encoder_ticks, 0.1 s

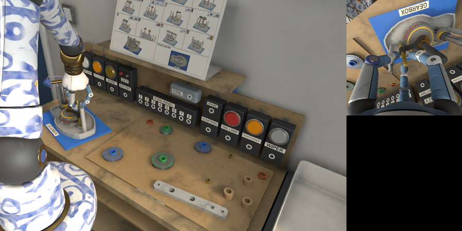R joints -38 27 -4 107 10 38 -4, 437 292 135, 6 14 -99, 85 51 13, 23, tips 0 -20 146, 17 10 146, -17 10 146. Torso joints 580. Base. Camera -122 -467 685, 72 43 -55, 54 -84 7
1613,2355,2006,3271,2166,2483,2006,23,0,-20,146,17,10,146,-17,10,146,580,0,0,2048

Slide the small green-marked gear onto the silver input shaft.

1628,2286,1995,3285,2180,2513,2031,54,0,-36,147,32,18,147,-32,18,146,580,0,0,2048
